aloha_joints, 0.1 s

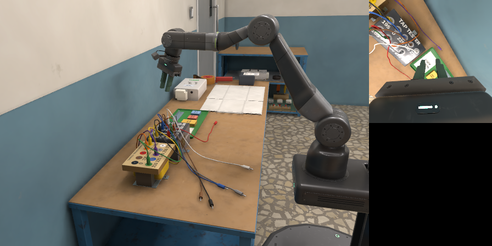R joints 6 45 44 1 75 -64, 741 -129 256, 27 -1 -96, 82 -52 24, 26. Torso joints 322. Base. Camera 294 1139 628, 25 -89 -38, -96 -26 -3
[0.099, 0.778, 0.767, 0.020, 1.317, -1.125, 0.24, 0.322, 0.000, 0.000, 0.000]

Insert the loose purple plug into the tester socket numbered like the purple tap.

[0.059, 0.900, 0.636, -0.110, 1.390, -1.280, 0.60, 0.322, 0.000, 0.000, 0.000]
